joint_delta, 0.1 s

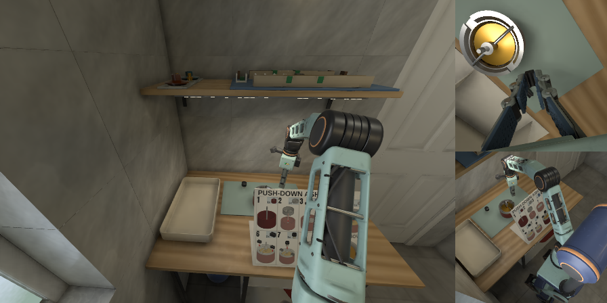R joints 28 40 11 80 -8 62 -72, 570 -202 141, 0 0 -100, 84 -55 0, 15. Torso joints 328. Base. Camera 10 128 687, 85 -7 -52, -8 -100 0

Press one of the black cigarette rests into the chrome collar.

R508480524534486490427485 B500500500
